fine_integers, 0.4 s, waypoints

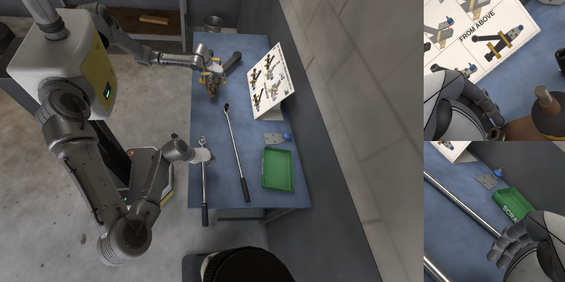R 486 -227 145, 0 0 -100, 99 17 0, 43, tips 14 21 134, 25 81 135, 7 80 136, -11 81 131. L 613 338 96, -1 2 -100, -100 10 2, 23, tips 15 -31 134, 25 -71 135, 7 -71 135, -11 -44 71. Base. Camera 442 -614 1025, 10 49 -87, 99 -8 7
48580,-22712,14523,-20218,-24019,-70,4306,1372,2103,13408,2505,8052,13502,653,8007,13553,-1129,8105,13093,61296,33806,9625,-21095,23253,360,2335,1538,-3114,13398,2515,-7060,13521,710,-7077,13533,-1069,-4357,7123,0,0,0

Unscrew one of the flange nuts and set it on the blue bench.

48610,-22654,14515,-20305,-23973,-162,4322,1350,2013,13451,2507,8047,13505,653,8095,13563,-1132,8100,13095,61512,34109,9823,-8364,30264,-12,2351,1504,-3123,13404,2487,-7117,13577,711,-7165,13539,-1068,-4357,7136,7,3,-4
